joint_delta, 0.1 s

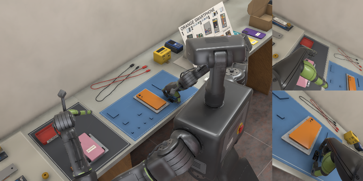R joints 81 76 -113 134 25 -63 89, 379 -295 1, 0 0 -100, 99 -17 0, 29, tips 16 17 107, 16 77 107, 6 44 74, -10 40 66, -21 39 60. L joints 47 41 -17 103 69 -86 78, 541 191 229, 3 -83 -56, -88 -29 38, 96, tips 15 12 123, 21 -106 124, 4 -106 125, -13 -107 122, -28 -104 102. Torso joints 435. Base. Camera -269 730 1148, 49 -57 -66, -80 -60 -8

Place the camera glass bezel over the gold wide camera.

R491496498496490501509499t500500500i500500500m500500500r500500500l500500500 B500500500
